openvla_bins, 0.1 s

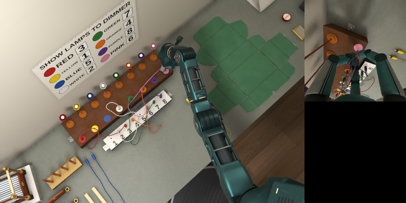R 57 -157 1444, -14 32 94, 51 83 -21, 4, tips 0 -7 150, 16 9 152, -5 3 150. Base. Camera 2211, 0 -30 -96

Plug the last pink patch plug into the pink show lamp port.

129 128 131 128 128 128 27 128 128 128 128 128 128 128 128 128 128 128 128
